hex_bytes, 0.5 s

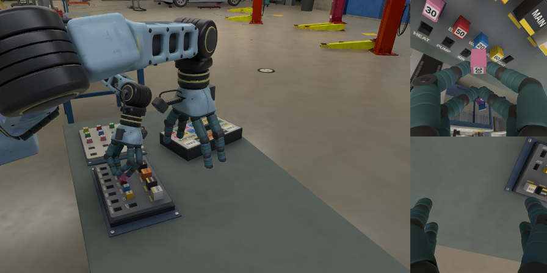R -19 325 589, 0 100 0, -68 0 73, 112, tips 19 -66 131, 19 66 131, -19 66 131, -19 -66 131. L -229 510 767, -18 89 -41, 91 0 -41, 14, tips 18 15 130, 19 -15 130, -19 -7 128, -19 6 128. Base. Camera 599, 1 46 89, 100 -2 0

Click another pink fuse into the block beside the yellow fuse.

8008008008008008000008008008008008008008008008008008008006C29BC8C660180B3DFFFF800800800800800800800800800800800800800800800
